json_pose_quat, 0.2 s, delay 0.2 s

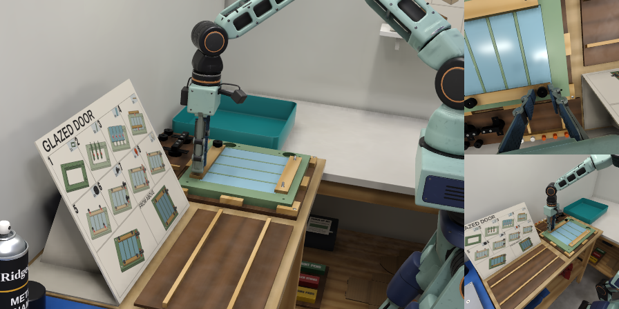R 575 29 906, 0 0 -100, -9 100 0, 34. Base. Camera 198 1592 1534, 18 -92 -35, -97 -22 9
{"arm": {"position": [0.575, 0.029, 0.906], "rotation": [0.001, 0.047, -0.999, -0.001], "gripper": 0.034}, "base": [0.000, 0.000, 0.000]}

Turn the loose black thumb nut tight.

{"arm": {"rotation": [0.001, -0.170, -0.985, 0.000], "gripper": 0.018}}
